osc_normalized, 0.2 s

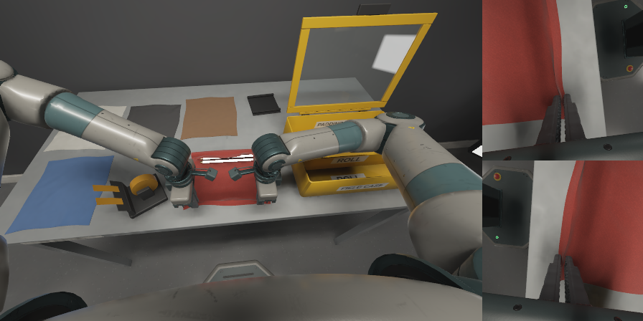R 380 -98 863, 0 1 -100, 100 -3 0, 8. L 390 124 863, -1 0 -100, -100 3 1, 7. Base. Head -6 54. Camera 126 -7 1459, 58 -6 -81, -10 -100 0

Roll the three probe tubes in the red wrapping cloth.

[0.012, 0.000, 0.000, 0.005, 0.001, 0.000, 0.92, 0.012, 0.001, 0.000, 0.000, 0.000, 0.000, 0.94, 0.000, 0.000, 0.000, 0.000, 0.000]
